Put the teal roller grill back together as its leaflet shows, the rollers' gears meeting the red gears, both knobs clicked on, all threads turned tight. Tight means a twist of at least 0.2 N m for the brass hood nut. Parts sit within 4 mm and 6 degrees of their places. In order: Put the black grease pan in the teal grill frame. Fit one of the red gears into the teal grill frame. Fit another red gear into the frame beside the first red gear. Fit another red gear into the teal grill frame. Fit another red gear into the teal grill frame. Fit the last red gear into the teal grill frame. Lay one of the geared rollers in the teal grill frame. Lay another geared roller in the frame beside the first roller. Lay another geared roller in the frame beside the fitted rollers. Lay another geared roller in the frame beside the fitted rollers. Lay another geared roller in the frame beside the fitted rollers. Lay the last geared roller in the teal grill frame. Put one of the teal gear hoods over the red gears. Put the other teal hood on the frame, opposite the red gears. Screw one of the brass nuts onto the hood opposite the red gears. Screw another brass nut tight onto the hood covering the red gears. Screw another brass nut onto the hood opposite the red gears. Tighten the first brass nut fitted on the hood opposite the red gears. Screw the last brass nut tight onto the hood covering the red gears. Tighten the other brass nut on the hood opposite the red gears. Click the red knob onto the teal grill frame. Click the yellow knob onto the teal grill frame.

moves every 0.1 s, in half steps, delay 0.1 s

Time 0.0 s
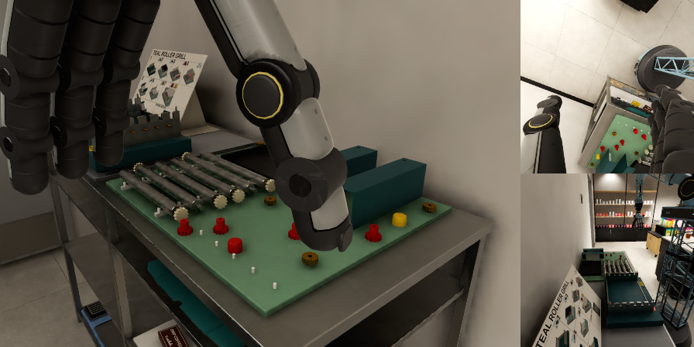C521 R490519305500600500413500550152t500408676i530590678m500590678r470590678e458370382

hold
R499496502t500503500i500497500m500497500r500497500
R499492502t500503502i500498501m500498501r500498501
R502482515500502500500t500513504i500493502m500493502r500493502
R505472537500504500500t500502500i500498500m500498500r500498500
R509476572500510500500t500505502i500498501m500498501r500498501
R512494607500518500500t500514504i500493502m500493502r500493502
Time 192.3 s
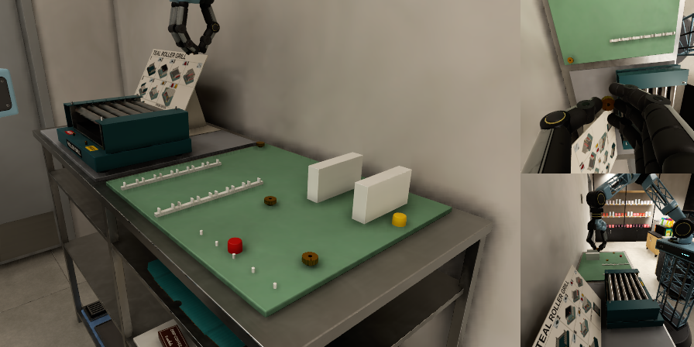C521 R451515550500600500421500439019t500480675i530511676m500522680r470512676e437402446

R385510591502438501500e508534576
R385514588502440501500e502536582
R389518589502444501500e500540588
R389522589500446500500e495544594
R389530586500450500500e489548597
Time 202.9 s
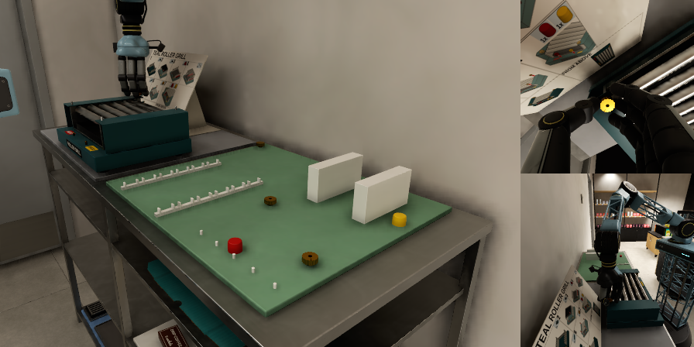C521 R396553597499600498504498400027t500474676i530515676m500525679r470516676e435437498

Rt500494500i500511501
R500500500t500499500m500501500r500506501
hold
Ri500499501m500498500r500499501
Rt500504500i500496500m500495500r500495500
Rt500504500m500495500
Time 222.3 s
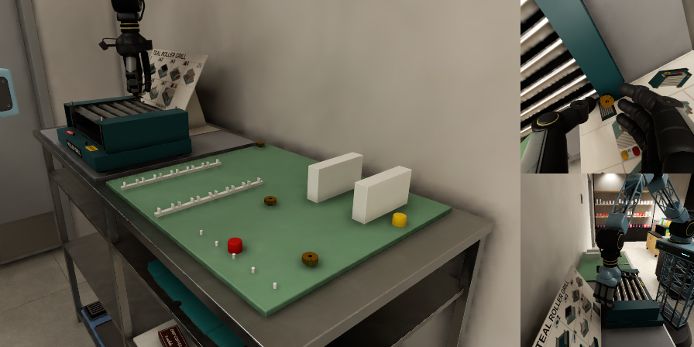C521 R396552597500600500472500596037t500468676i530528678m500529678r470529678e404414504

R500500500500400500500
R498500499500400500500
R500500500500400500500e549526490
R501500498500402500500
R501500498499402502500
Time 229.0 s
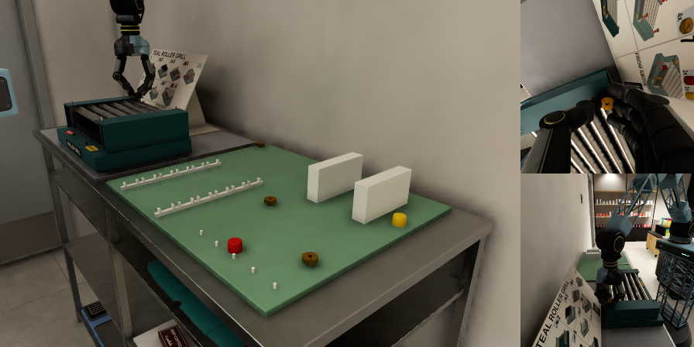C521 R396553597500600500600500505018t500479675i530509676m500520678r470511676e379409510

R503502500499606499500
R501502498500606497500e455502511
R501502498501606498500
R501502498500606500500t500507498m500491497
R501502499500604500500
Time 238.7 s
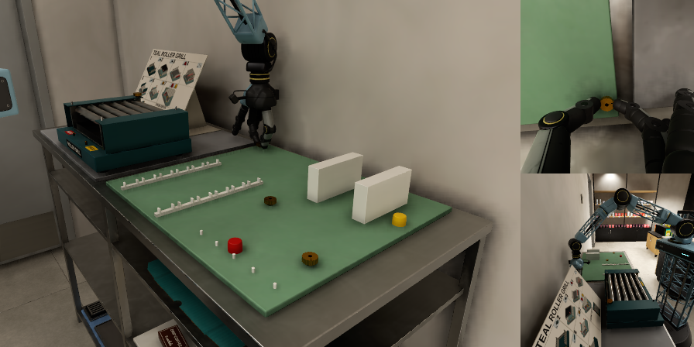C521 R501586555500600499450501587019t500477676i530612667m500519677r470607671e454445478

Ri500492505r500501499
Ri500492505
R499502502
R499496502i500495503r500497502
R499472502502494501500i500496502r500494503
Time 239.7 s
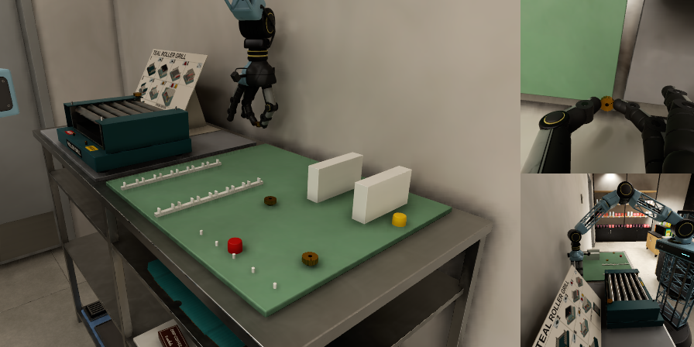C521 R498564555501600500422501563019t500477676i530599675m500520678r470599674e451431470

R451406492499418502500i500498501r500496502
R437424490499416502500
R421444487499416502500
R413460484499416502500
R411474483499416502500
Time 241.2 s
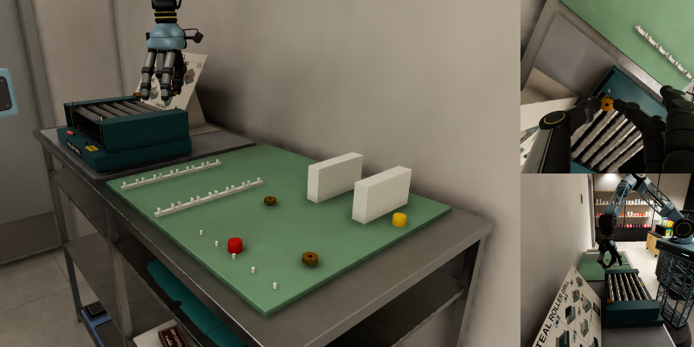C521 R437546543501600500474501403019t500477676i530597676m500520678r470595676e446411448

R497516500e507510504
Re504502501
hold
R501500498
hold
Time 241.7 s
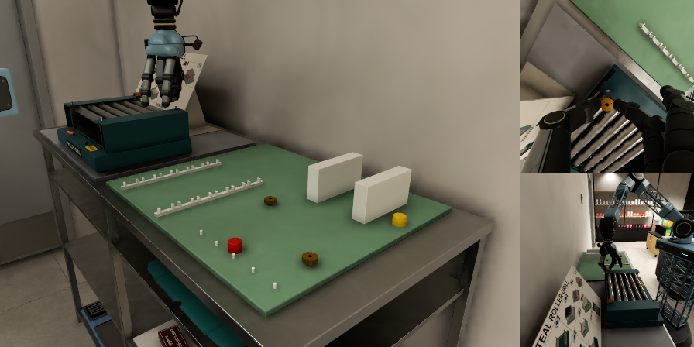C521 R437549544500600500476500403019t500477676i530597676m500520678r470595676e447413449

hold
hold
R503500500
R505502497
R512506495
R517508493499500502500
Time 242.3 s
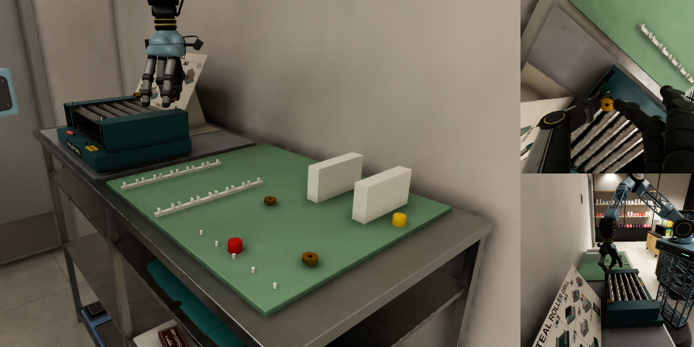C521 R438549543500600500476500403019t500477676i530597676m500520678r470595676e447413448

R512506495
R505506497
R500508500
R500510500
R500512500
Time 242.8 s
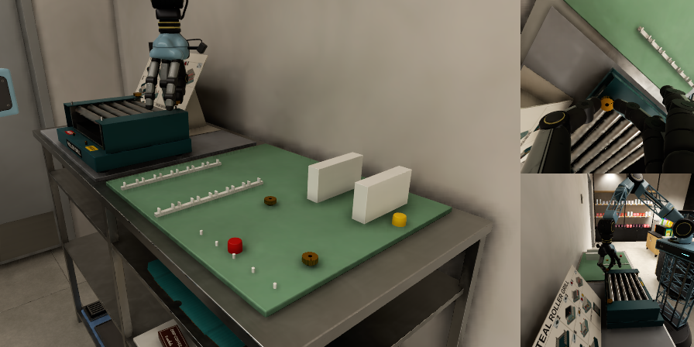C521 R440551542500600500476500403019t500477676i530597676m500520678r470595676e448415448

R500512500
R500510500
R500506500
hold
hold
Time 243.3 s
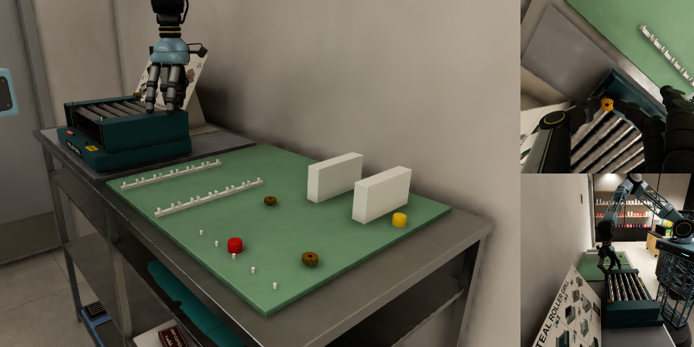C521 R439553542500600500476500403019t500477676i530597676m500520678r470595676e449416449

R500500500500506500500
R500500500500516500500
R500500500500542500500
R498500499500568500500
R498500499500586500500
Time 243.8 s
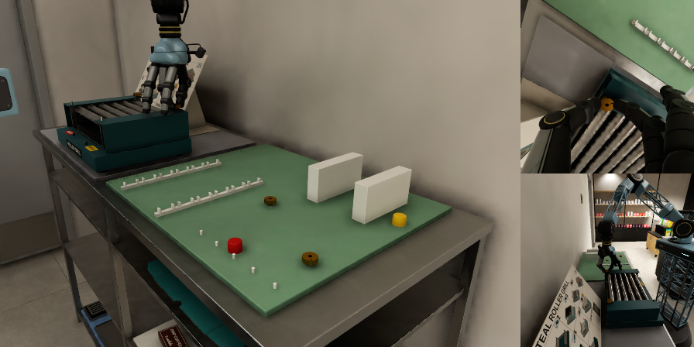C521 R439553542500600500450500413019t500477676i530597676m500520678r470595676e446413451

R498500499501594498500
R499500502500598500500
R499500502500600500500e461472527
R500500500500600500500
R500498500500602500500
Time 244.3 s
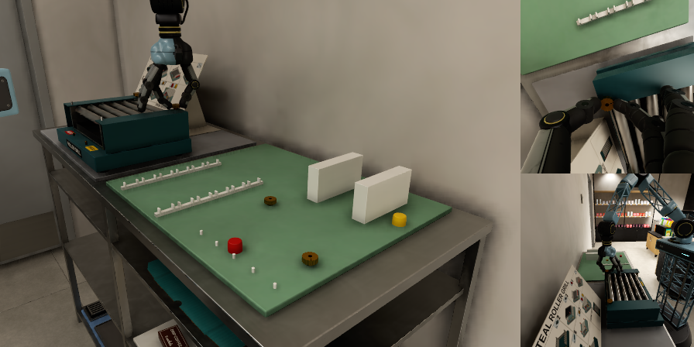C521 R439554542500600500401500483019t500478676i530597676m500520678r470595676e435404458

R499498502500602500500
R499500502500602500500
R499500502500604500500
R499498502500606500500
R499500502500606500500
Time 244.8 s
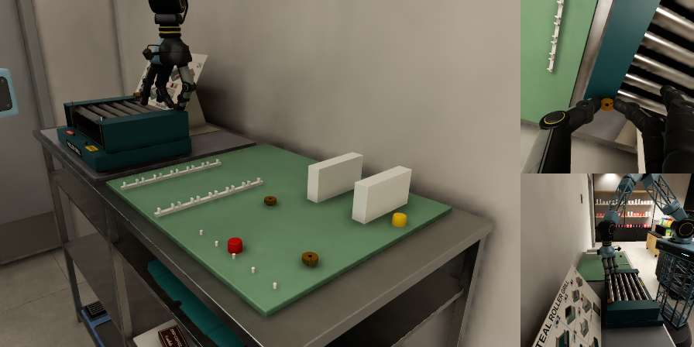C521 R439554542500600500428499569019t500477676i530597676m500520678r470595676e423398466

R499498502498606499500e459486528
R500498503498606499500
R502500501500606500500
R500498500501608498500
R500498500501608498500
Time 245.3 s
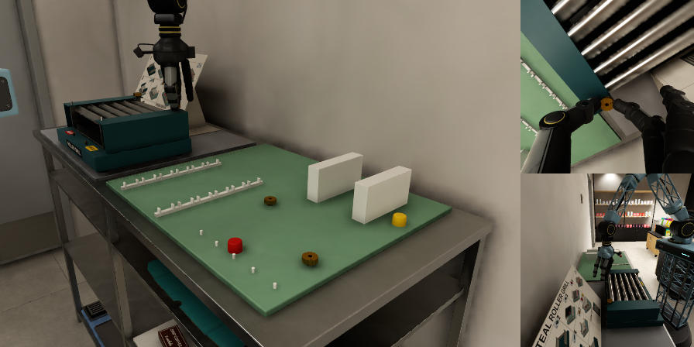C521 R440554543500600500515500599019t500477676i530597676m500520678r470595676e412395474

R500500500500608500500
R500498500500608500500
R502498501500608500500
R500498500500608500500
R500500500500610500500
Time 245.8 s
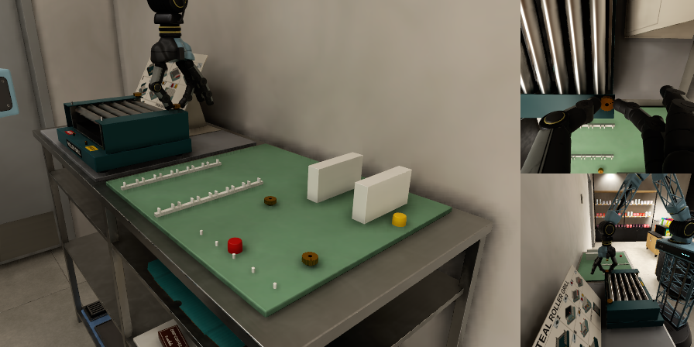C521 R440554543500600500590500543019t500477676i530597676m500520678r470595676e402394481

R500500500498610499500
R500498500498608499500
R500498500498608499500
R498498499501608498500
R498498499501608498500e463504524
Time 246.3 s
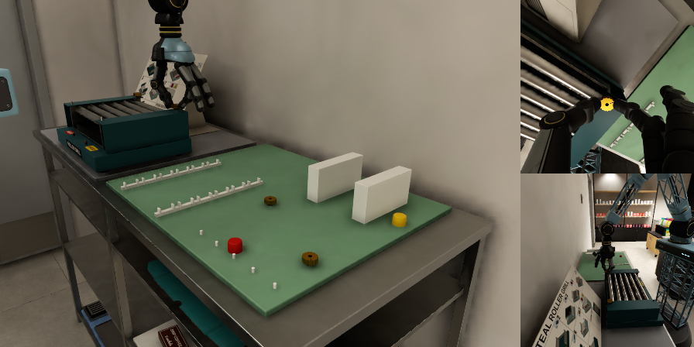C521 R440554542500600500586500449019t500477676i530597676m500520678r470595676e390394489

R498498499500608500500
R498500499500608500500
R498500499498608499500
R497498500498608499500
R497500500500606500500
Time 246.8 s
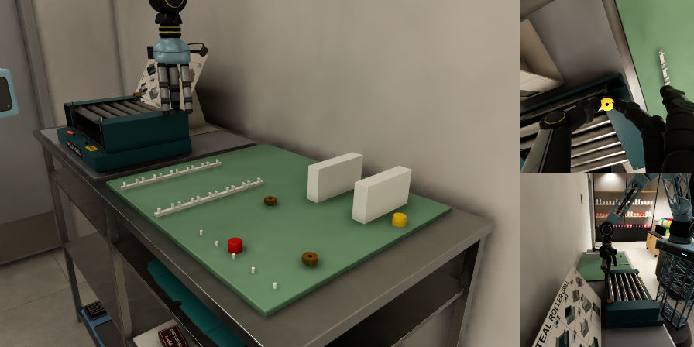C521 R440554542500600500506500400019t500478676i530597676m500520678r470595676e380396496

R497498500500606500500
R497498500500600500500
R497500500498588499500
R497498500500560500500
R497498500500532500500
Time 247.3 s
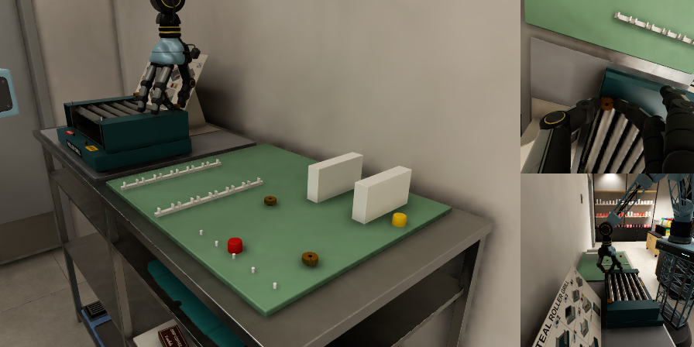C521 R440554542500600500432500427019t500478676i530597676m500520678r470595676e370400503

hold
hold
hold
Rt500505498m500493498
R497498500499500502500t500501500m500499500
Rt500499500m500501500
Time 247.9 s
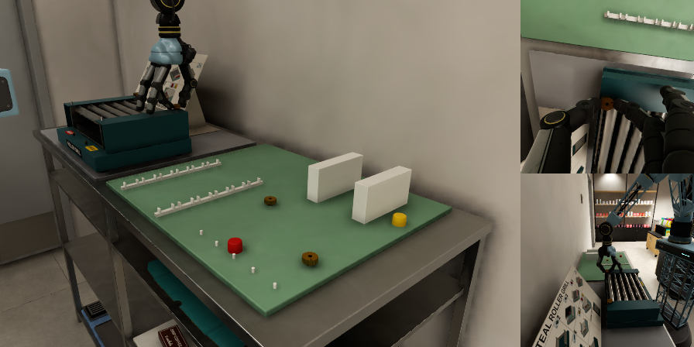C521 R440553542500600500428500431020t500477676i530597676m500520678r470595676e369400504

R498498499500498500500
R498498499500490500500t500499500m500501500
R500498497500480500500t500499500m500501500
R501496499500454500500t500495500i500502499m500505500r500502499e526486480
R501494498500424500500t500492499i500514492m500507500r500515492
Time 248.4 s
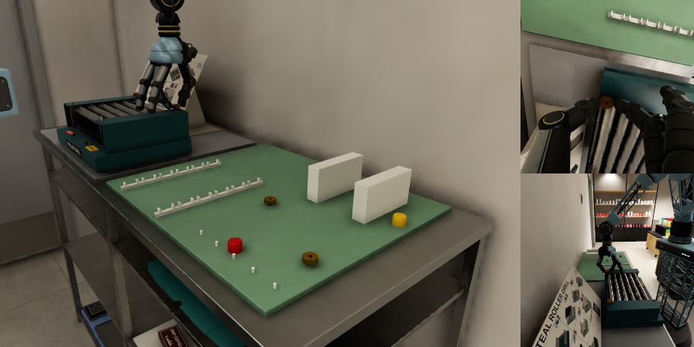C521 R439553542500600500440500420025t500474676i530597676m500523678r470596676e371399502

R503492500500404500500t500493499i500520487r500518489
R501494499500396500500t500496500i500520487r500516490
R500496500500394500500t500499500i500513490r500515489
R500498500500392500500i500509493r500512491
R502500501499392502500i500505495r500509493
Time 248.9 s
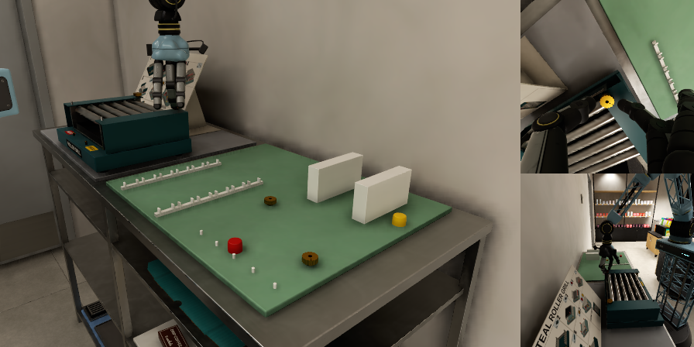C521 R440552542501600500527500404037t500468676i530621660m500529678r470620661e381395494

R502500501499392502500r500505496
R502498501502392501500i500501499
R501498498502392501500i500505496
R501500498502392501500i500505496
R500502500500392500500
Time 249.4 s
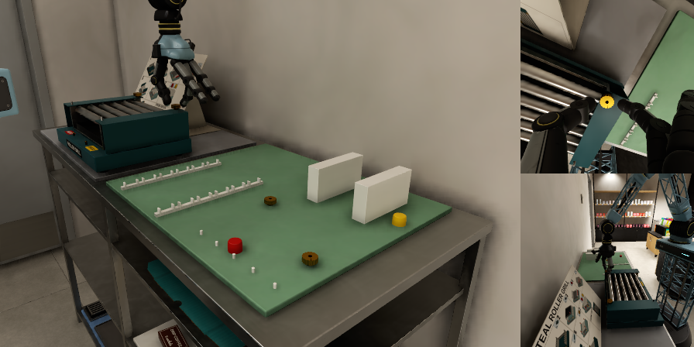C521 R440552542500600500595500468037t500468676i530624657m500529678r470625657e392393487

R500500500500392500500e545498467
R499498502500390500500
R500498500499390502500
R500500500499392502500
R500500500499392502500
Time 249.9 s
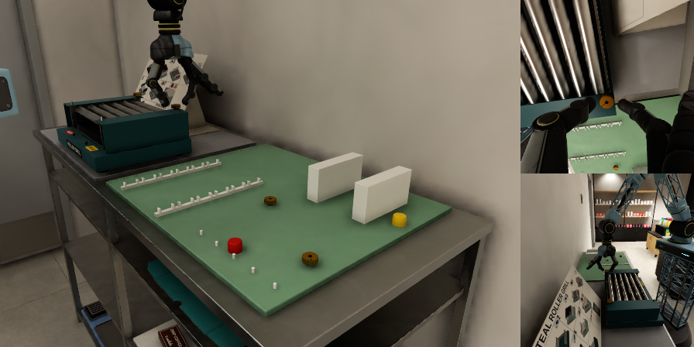C521 R440552543501600499579500562037t500468676i530623658m500529678r470625657e402393479

R500500500502392501500
R500500500502392501500
R498502499500392500500
R498500499500392500500
R500500500499392502500e549512466
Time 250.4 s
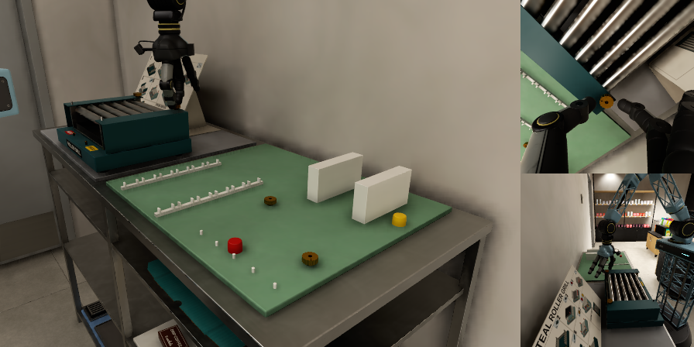C521 R439552543501600500492500600037t500468676i530623658m500529678r470625657e413394472

R500500500499392502500
R501502498500394500500
R498500499500394500500
R498498499500394500500
R500500500499394502500
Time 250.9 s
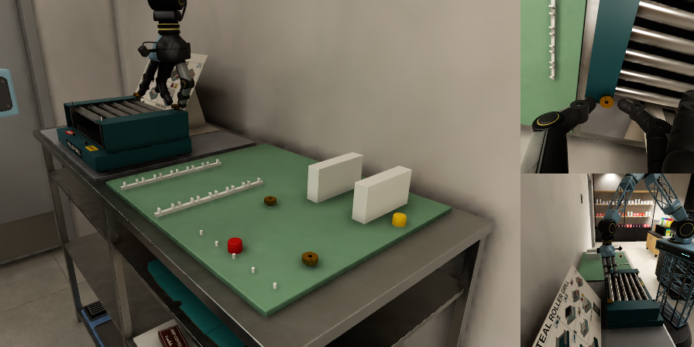C521 R439551543501600500414500550037t500468676i530623658m500529678r470625657e424398464

R501502498499396502500
R500500500500398500500e550528467
R498500499500398500500
R501500498500398500500
R501502498499398502500
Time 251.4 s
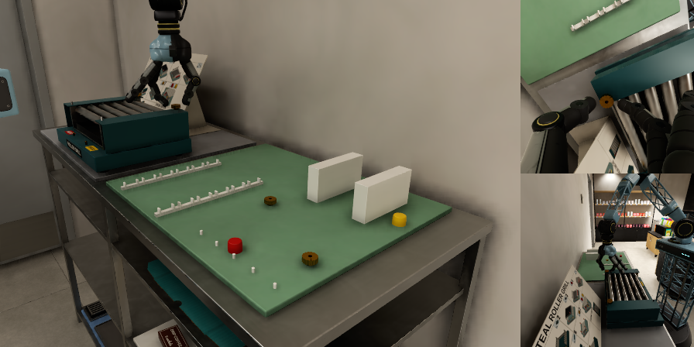C521 R439552542500600500408500461037t500468676i530623658m500529678r470625657e436405456

R500504500499400502500
R500504500500402500500
R500506500500406500500
R500508500500416500500
R500506500500442500500e530530484
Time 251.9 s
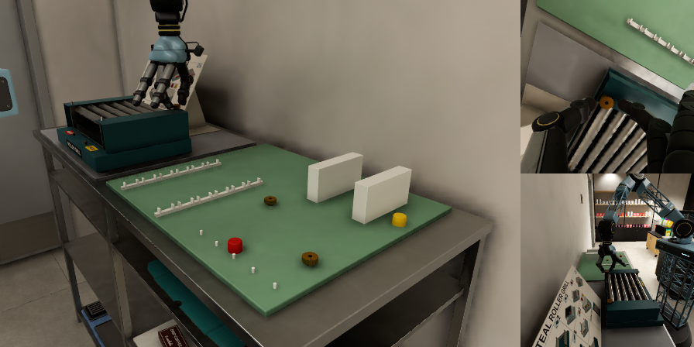C521 R439553542500600500469500405037t500468676i530623658m500529678r470625657e447413450

R500504500500470500500
hold
R500500500500498500500
hold
hold
Rt500502500m500498500
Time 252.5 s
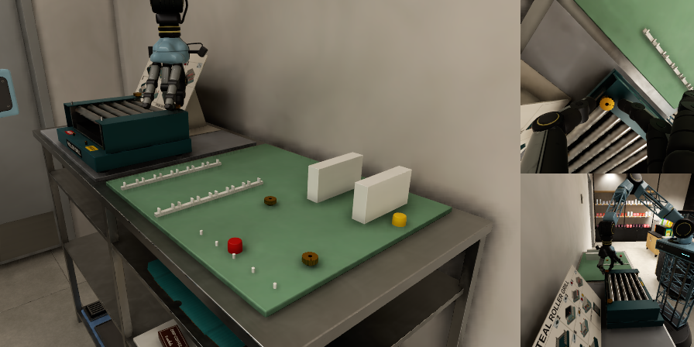C521 R440553542500600500483500401037t500468676i530623658m500529678r470625657e449416449

Rt500505500m500494500
Rt500505500
Rt500505500m500494500
Rt500505500m500494500
Rt500505500m500494500
Rt500505500m500499500
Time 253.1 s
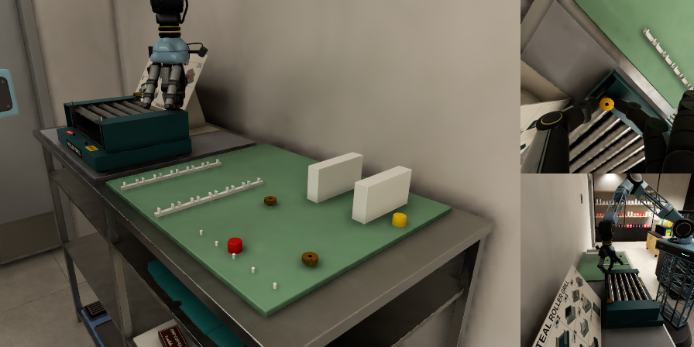C521 R439553542500600500483500401022t500475676i530623658m500521679r470625657e449416449

Rt500502499m500496498
Rt500505498i500499501m500490496r500498502
Rt500508497i500495505m500484494r500493506
Rt500509497i500491507m500484494r500491508
R500498500500506500500t500509497i500491507r500491507
R500498500500516500500i500492506r500492506
R499500502500542500500i500492505r500493505
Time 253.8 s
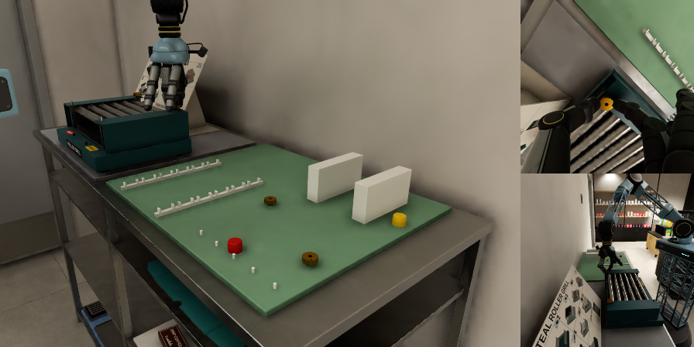C521 R439553542500600500480500402020t500476676i530614665m500519678r470614666e448415449

R499500502500568500500i500492505r500497502
R499498502500588500500i500492505
R499498502500596500500i500492505r500501499
R499498502500600500500
R499500502500600500500
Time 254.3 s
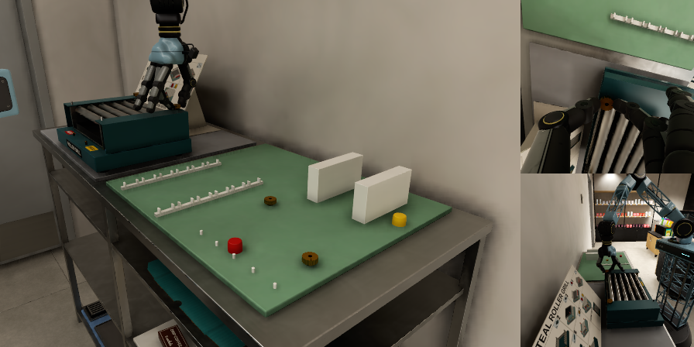C521 R439553542500600500423500437019t500477676i530603673m500519678r470605672e439408455

R500498503501602498500
R500498503501602498500
R502500501500604500500
R502500501500604500500e463480526
R502500501500604500500
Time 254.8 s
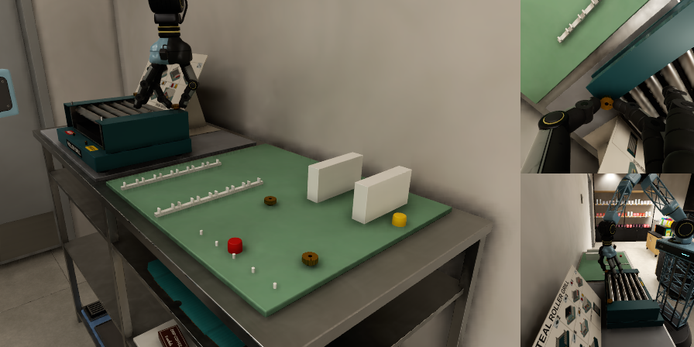C521 R439553543500600500403500524019t500477675i530600674m500519678r470603673e428401463

R502498501500606500500
R502500501500606500500
R502500501500606500500
R500500500500608500500
R500500500500608500500
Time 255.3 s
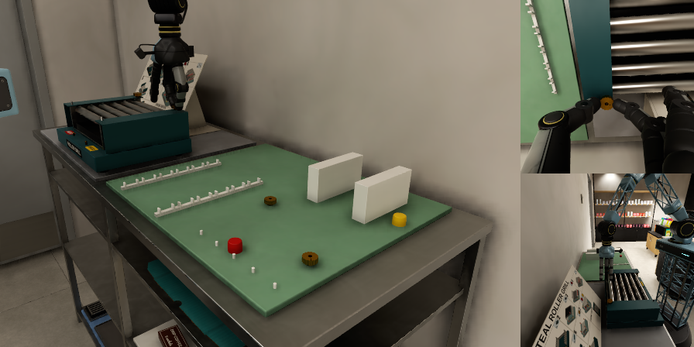C521 R440553543500600500463500593019t500477676i530600674m500519678r470603673e417396471

R500498500500608500500
R500500500500610500500
R500500500501610498500
R500500500500610497500
R500500500498610499500
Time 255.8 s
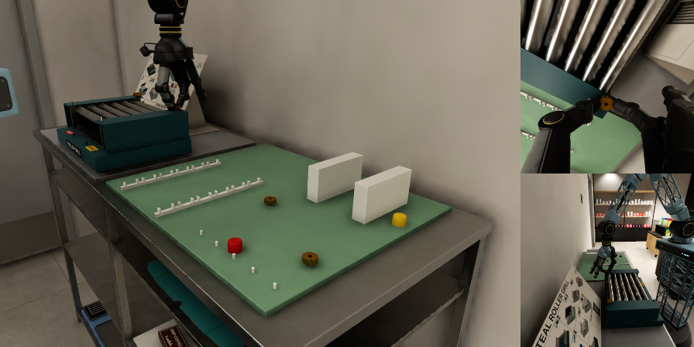C521 R440553543500600500557500582019t500477676i530600674m500519678r470603673e405394479

R500500500500610500500
R500500500500608500500e465498522
R498500499500608500500
R498500499500610500500
R498500499500610500500
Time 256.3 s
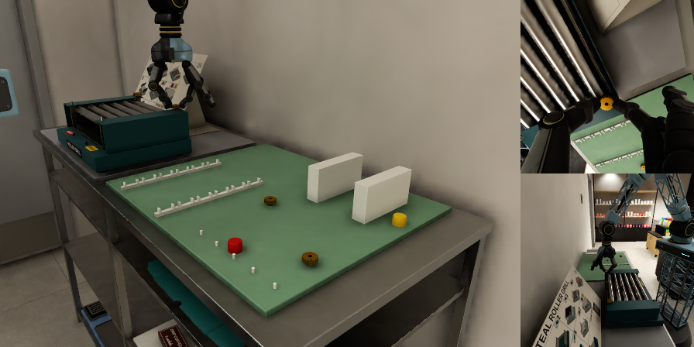C521 R440554542500600500600500498019t500477675i530600674m500519678r470603674e395394485

R498500499498610499500
R497500500498610499500
R497500500498610499500
R497500500500608500500
R497500500500608500500
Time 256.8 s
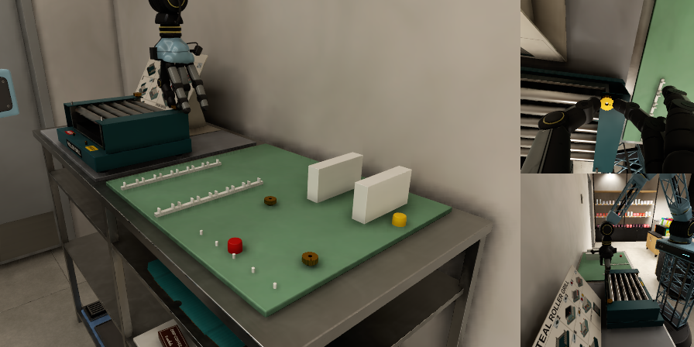C521 R440554542500600500553500415019t500477675i530600674m500519678r470603674e384395493

R497500500498608499500
R497500500498608499500
R496500502498606499500e461514529
R499500502500600500500
R499500502500590500500
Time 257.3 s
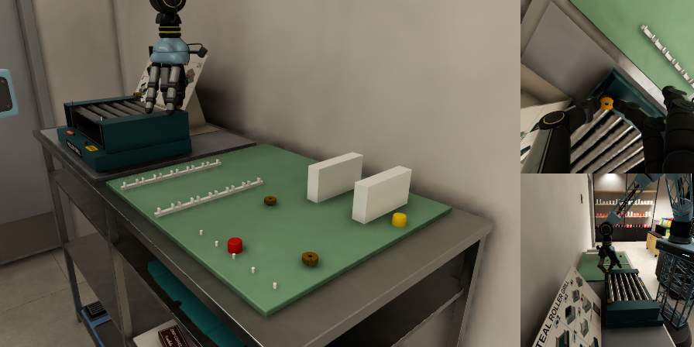C521 R439553542500600500460500408019t500477675i530600674m500519678r470603674e374398501

R499500502500562500500
R499500502500532500500
R500502500499512502500
hold
hold
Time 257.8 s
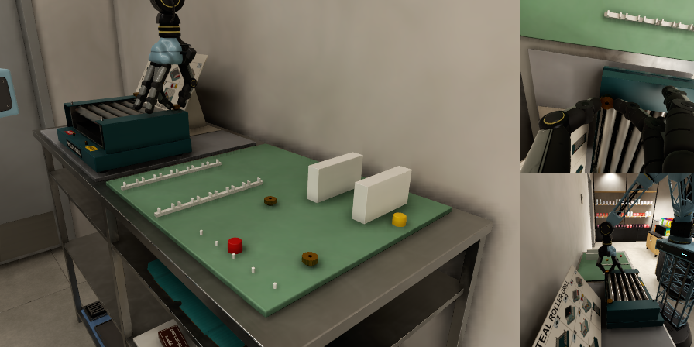C521 R439553542500600500428500431018t500478675i530600674m500519678r470603674e370400504

hold
R498500499500498500500t500504499m500492498r500503498
Rt500501500m500500501r500501500
R498498499t500499500m500501500
R500500500500498500500
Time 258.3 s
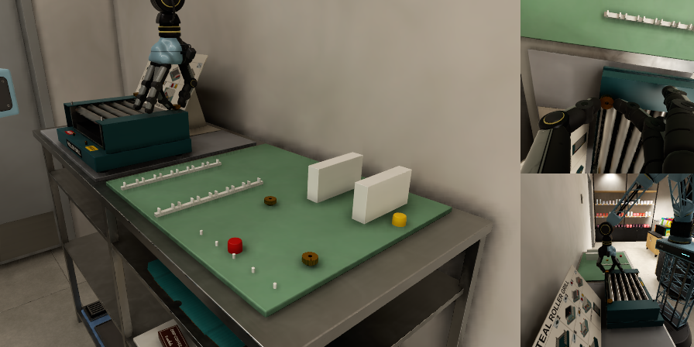C521 R439553542500600500428500431021t500477676i530600674m500521679r470603674e370400503

R500500500500492500500t500499500m500501499
R500498500500482500500t500499500i500502499m500501500
R500496500500454500500t500494500i500504497m500506500r500503498
R500494497500426500500t500492500i500513491m500507500r500512492
R503492497500406500500t500494500i500518488r500516488
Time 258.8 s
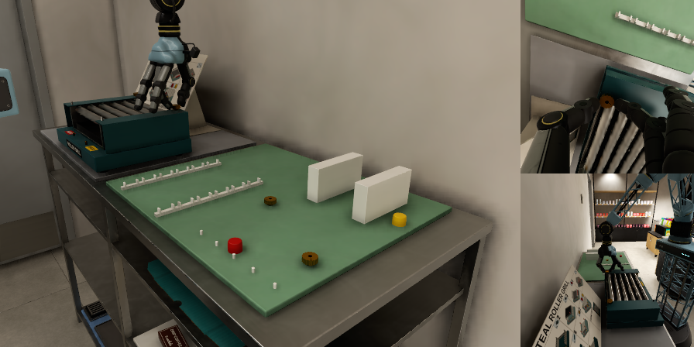C521 R439553542500600500453500412030t500472676i530604672m500526678r470607671e373398501

R501492498500396500500i500516489r500515488
R500496500500392500500i500512491r500510492
R502500501500392500500i500506495r500509492
R503500500500392500500
R501500498500392500500i500503497
